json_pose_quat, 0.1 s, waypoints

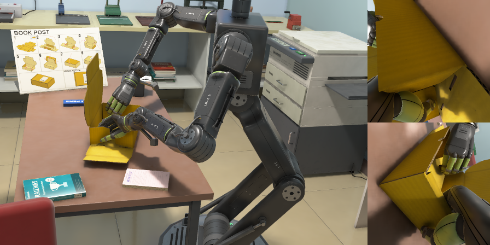R 474 -88 27, 47 6 -88, -6 100 3, 9, tips 14 37 123, 20 61 125, 4 61 125, -12 60 122, -28 60 109. L 475 129 21, 79 15 -60, -14 99 6, 0, tips 15 -45 122, 16 -57 125, 5 -55 124, -13 -51 121, -28 -54 109. Base. Camera 138 1577 762, 3 -91 -40, -100 -6 8
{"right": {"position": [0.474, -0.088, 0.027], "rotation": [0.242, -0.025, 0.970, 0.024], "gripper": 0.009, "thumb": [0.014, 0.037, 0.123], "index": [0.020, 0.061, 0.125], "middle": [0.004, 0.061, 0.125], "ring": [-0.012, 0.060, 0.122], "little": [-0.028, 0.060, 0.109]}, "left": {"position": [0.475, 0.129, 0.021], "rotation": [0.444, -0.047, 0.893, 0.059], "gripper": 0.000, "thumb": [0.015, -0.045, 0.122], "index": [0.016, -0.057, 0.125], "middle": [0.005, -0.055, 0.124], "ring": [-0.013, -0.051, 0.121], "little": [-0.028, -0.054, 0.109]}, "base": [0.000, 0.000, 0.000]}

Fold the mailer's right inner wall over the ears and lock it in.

{"right": {"position": [0.475, -0.088, 0.029], "rotation": [0.241, -0.020, 0.970, 0.030], "gripper": 0.000, "thumb": [0.020, 0.066, 0.109], "index": [0.020, 0.044, 0.118], "middle": [0.004, 0.053, 0.120], "ring": [-0.012, 0.051, 0.118], "little": [-0.028, 0.061, 0.109]}, "left": {"position": [0.475, 0.131, 0.010], "rotation": [0.465, -0.049, 0.882, 0.060], "thumb": [0.020, -0.073, 0.106], "index": [0.020, -0.038, 0.116], "middle": [0.004, -0.048, 0.120], "ring": [-0.012, -0.048, 0.120]}}
